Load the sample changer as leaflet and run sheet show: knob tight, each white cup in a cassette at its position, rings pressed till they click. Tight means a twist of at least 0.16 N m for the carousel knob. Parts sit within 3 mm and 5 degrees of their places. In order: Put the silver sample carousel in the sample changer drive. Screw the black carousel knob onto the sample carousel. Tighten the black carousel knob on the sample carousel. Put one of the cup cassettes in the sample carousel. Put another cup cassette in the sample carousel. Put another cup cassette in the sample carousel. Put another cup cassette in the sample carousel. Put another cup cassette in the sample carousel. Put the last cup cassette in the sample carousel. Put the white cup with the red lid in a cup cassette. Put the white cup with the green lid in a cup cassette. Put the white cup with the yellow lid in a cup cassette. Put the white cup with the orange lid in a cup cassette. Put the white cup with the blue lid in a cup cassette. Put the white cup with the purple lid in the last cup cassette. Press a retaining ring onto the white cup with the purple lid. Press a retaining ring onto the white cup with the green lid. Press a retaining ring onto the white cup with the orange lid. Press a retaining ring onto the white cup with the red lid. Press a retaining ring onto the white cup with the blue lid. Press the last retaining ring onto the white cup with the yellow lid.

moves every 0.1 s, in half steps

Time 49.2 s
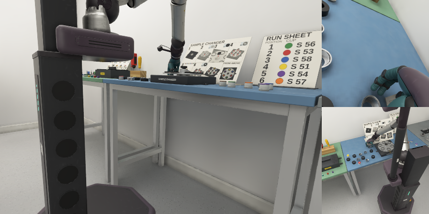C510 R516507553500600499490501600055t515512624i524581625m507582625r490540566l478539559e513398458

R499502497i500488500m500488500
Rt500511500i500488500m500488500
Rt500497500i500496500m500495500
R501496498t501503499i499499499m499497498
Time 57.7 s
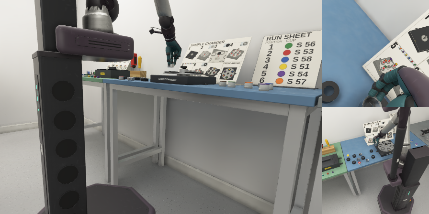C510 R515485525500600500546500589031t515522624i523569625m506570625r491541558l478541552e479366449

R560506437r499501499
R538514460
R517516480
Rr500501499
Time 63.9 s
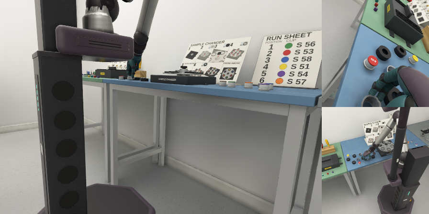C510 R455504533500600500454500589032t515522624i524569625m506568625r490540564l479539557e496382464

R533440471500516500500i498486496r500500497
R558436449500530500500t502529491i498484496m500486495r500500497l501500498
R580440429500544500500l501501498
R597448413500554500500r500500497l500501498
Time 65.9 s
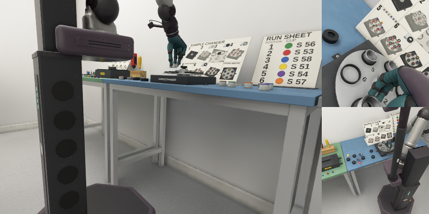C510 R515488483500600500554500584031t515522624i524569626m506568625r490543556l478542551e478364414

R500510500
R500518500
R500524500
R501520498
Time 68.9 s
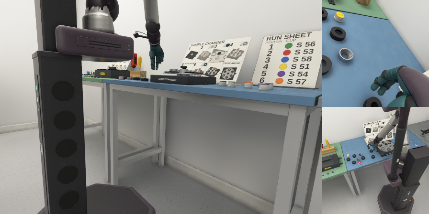C510 R487492536500600500518500598057t515511624i524583626m506583625r490540566l478539559e478367455

R426524632500470500500l501500500
R430526627500470500500
R436526614502474501500
R446528596502480501500
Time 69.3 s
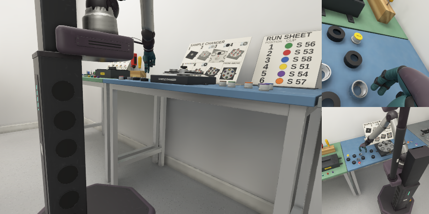C510 R474497558500600499500501600057t515511624i524583626m506583625r490540566l479539559e477376473

R462526567502488501500
R476522543503494499500
R488512519
hold
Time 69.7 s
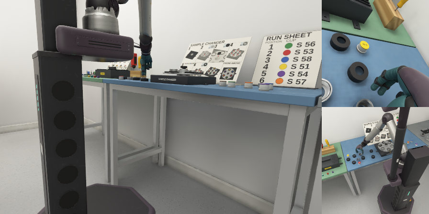C510 R470501566500600500496500600057t515511624i524583626m506583625r490540566l479539559e475381482

R500500500
hold
hold
R499508496
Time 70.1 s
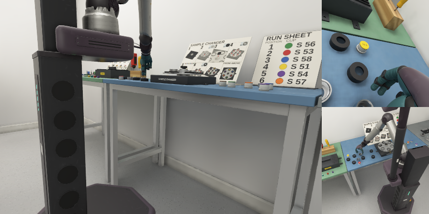C510 R470501566500600500496500600057t515511624i524583626m506583625r490540566l479539559e475381482

R499518496
R500528494
R501528496
R501520496
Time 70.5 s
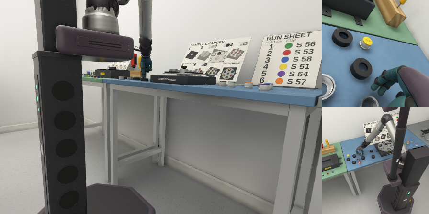C510 R470506566500600500496500600057t515511624i524583626m506583625r490540566l479539559e477384484

R501508498500498500500
hold
hold
hold
R499500497t500512500i500489500m500488500
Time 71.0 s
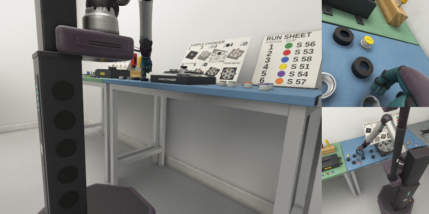C510 R470506566500600500495500600057t515511624i524583626m506583625r490540566l479539559e478385484

R499502497
Rt500511500i500488500m500488500
Rt500510500i500493500
Rt500497500i500493500m500498500
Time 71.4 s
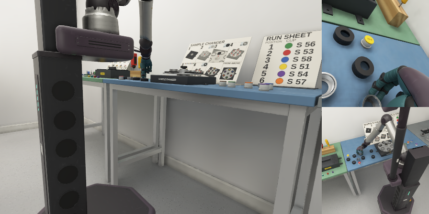C510 R470507566500600500495500600034t515522625i524572626m506571626r490540566l479539559e478385485

R499496496t501508498i499494498m500495498r500500499
R499484496t502520494i498489496m500490496r500500497l500500497
R502470494500502500500t503527493i498489497m500489496
R513450479500504500500t502521495i499491498m500492498r500500497
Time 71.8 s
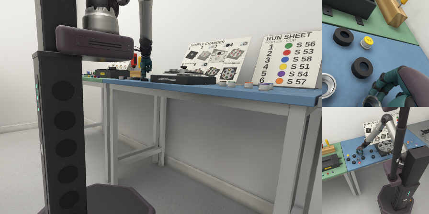C510 R470505565500600500496500600032t515522624i524570625m506569625r490540563l479539557e477383484

R528438459500508500500t502521494i499489497m500490497r500500497l501501498
R550432428500516500500t501521494i498487497l501501498
R566434406500522500500t502524493i498486497m500488496r500500497l501501498
R578440388500528500500t502527492i498485496m499487495r500500497l500500498
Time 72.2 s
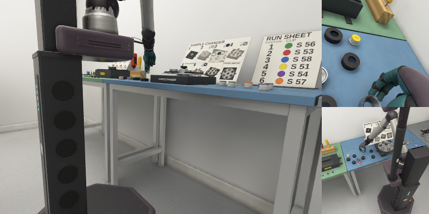C510 R478494555500600500504500600032t515523624i524570626m506569625r490540560l479540555e477374471

R583446380500532500500t502529491i498484496m499486495l500500498
R586454376500532500500r500501498l500500498
R586458374500532500500l500501498
R589464373499532502500t503528491i498485496m500487495r499501498
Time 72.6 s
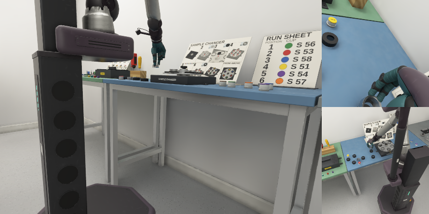C510 R493485534500600500523499597031t515522624i524569626m505568625r491541558l479541552e476366452

R587468373499532502500
R590472371500532500500t502526492i498486496m501488496r499501499l500501499
R590476371498532499500
R590482371498534499500t502525493i497487496r500502499
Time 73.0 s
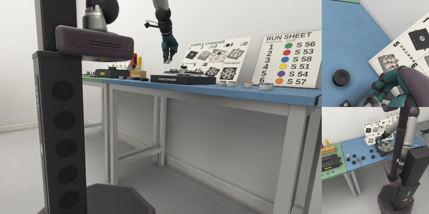C510 R509480512500600501542499591031t515523624i525569626m506569625r490542556l478542551e475362434

R590486371498534499500m500488496
R588496371500532500500t502524493m499489496
R587506373500530500500
R576522388500526500500
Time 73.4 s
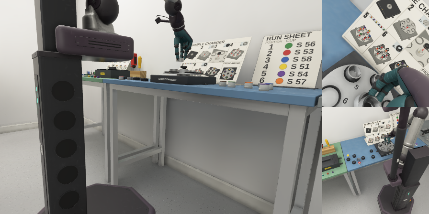C510 R525479490500600500559500581031t515522624i524570625m506569625r490543556l478542551e474362420

R562534411500520500500t502525493m500488496
R539540445
R520538471498506499500
R506526489
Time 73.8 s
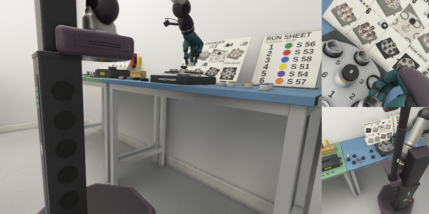C510 R534486478500600501566500575031t515523624i524570625m505568625r490543556l478542551e481366414

hold
hold
hold
R496510499
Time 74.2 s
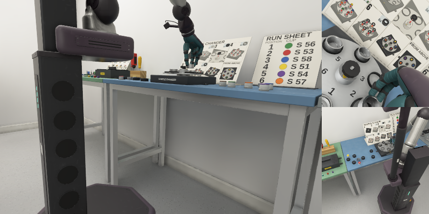C510 R534488478500600500566500575031t515523624i524570625m505568625r490543556l478542551e482366415

R496520499
R496524499
R498520499
R500514500
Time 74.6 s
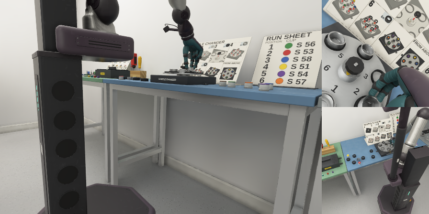C510 R534492478500600500566500575031t515523624i524570625m505568625r490543556l478542551e486368415

R498512499
R500510500
R498508499
hold
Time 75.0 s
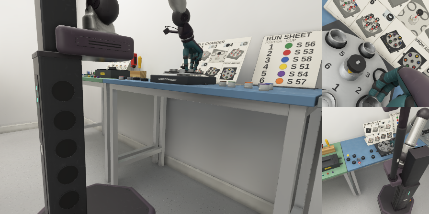C510 R534494478500600500566500575031t515523624i524570625m505568625r490543556l478542551e488369416

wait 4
R498500499
hold
hold
Rt501519495i499490498m500492497
R498496499t500507499i500497499m500497499
R498484499t500499500i500501500m500501500
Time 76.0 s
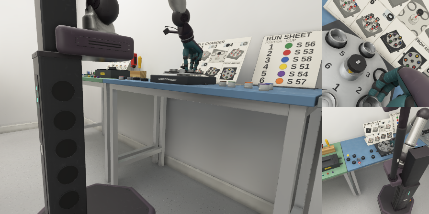C510 R534494478500600500566500575032t515522624i524570625m505569625r490543556l478542551e488369416

R501472498t500497500i500503500m500503500
R514464496t500495500i499505500m500505500
R536466493500502500500t500488500i499514500m500515500r500498504l500498503
R572478485500506500500t500490500i500511500m501512500r500499504l500499503
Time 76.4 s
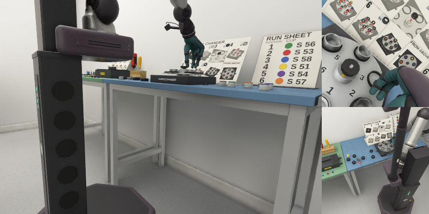C510 R536489478500600500567500575045t515516624i523576626m505575625r490542556l478542551e484367415

R603490479502508501500t500494500i500507500r500498507l501498506
R629502472502512501500t500499500i500501500m501501500l500499503e555534499
R644508469500514500500r500500504e565540506
R651514469501514498500r500500502l500500502e570546516
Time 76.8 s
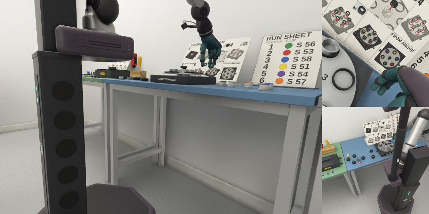C510 R557488474499600500571500570058t515510624i523583626m506583625r490540563l478540556e493372414

R653516467499514497500r500500502e575554516
R651520467501516498500r500500502
R651522467499516497500r500500502l500500502
R649526468501516498500
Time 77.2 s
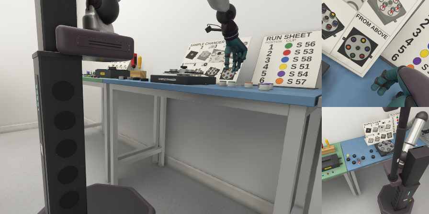C510 R585492468499600500577500563058t515510624i523583626m506583625r490541566l478540558e506383417

R646530469499516497500
R633532473501514498500l501499501
R614532478499510497500
R581528482501508498500
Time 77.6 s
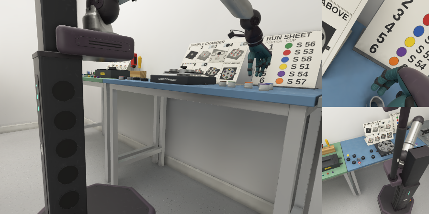C510 R609498464499600500582501557058t515510624i523583626m506583625r490541566l479539560e518398421

R552524489
R523514493
hold
hold
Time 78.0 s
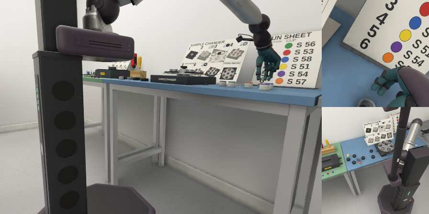C510 R616501462500600500583500555058t515510624i523583626m506583625r490540566l479539560e522404422

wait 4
R497498501
hold
hold
R500508500
R500518500
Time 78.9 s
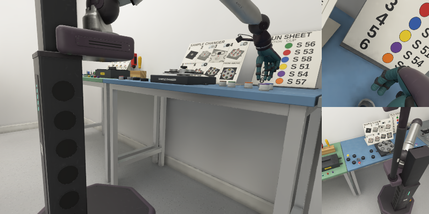C510 R616501462500600500584500555058t515510624i523583626m506583625r490540566l479539560e522405422

R500528500
R498528499
R498520499
hold
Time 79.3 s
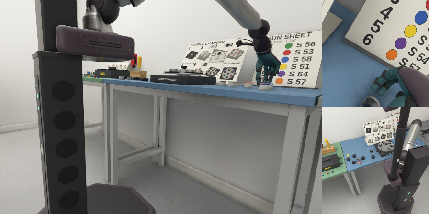C510 R617506462500600500583500555058t515510624i523583626m506583625r490540566l479539560e524408422

hold
hold
R498500499t500506500i500494500m500494500
R499500497t500512500i500488500m500488500
Rt500512500m500488500
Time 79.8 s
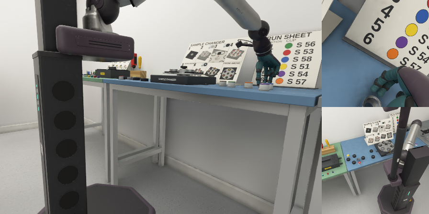C510 R617507462500600500584500555047t515515625i523578626m506577626r490540566l479539560e524408422

Rt500511500i500487500m500488500
Rt500509500i500494500m500494500
Rt500500499i500499499m500499499
R496486499t501512497i499495498m500495497r500500498l500500498
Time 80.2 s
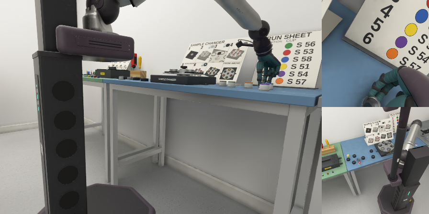C510 R617507462500600500584500555034t515521625i524570626m507570626r490540566l479539560e524408422

R494472500t502522494i499490497m499490496r500500497
R481452507t503530491i499486496m499486495l501500497
R463442516i498485496r500500497l501501497
R433436531500498500500t503529491i498484496m500485495r500500497
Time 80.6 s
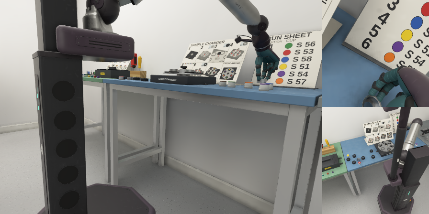C510 R614500463500600500584500555031t515523624i524570625m506569625r490540563l479539557e521402422

R407438542r500500497l501500498
R385444551500496500500r500500497l500500498
R375452556l500500498
R370462559t503529491i498485496m499486495r500501497l500500498
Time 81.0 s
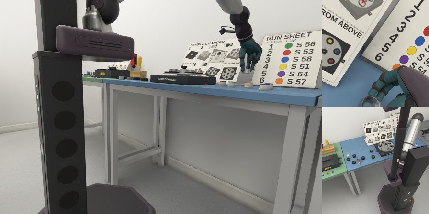C510 R596491471501600500583499556031t515522624i524569625m507569625r490540560l479540554e510386425

R368470558499498502500t502528491i498486496m499487495l500501498
R366474558499496502500
R366478558t502526492r500501498
R368484557499496502500
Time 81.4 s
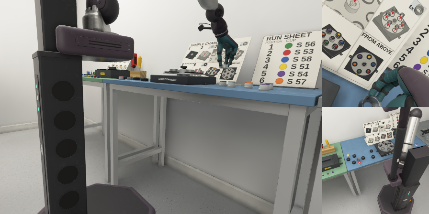C510 R573486481500600500582500558031t515522624i524569625m506569625r490541558l479541552e496373431

R373490554l500501499
R390498547m500488496r499501499
R409504540500498500500
R439512527
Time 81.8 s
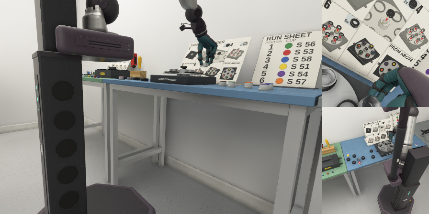C510 R553485490500600500581500559031t515522624i524569625m506569625r490542556l478542551e485367438

R464516514
R484514503
hold
hold
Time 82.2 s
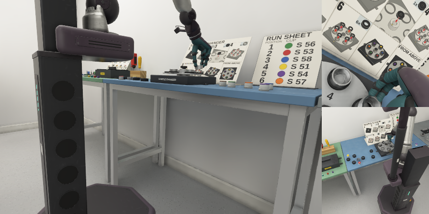C510 R548488492500600500581500559031t515522624i524569625m506569625r490543556l478542551e484366441

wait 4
R501500498i498487496
hold
hold
hold
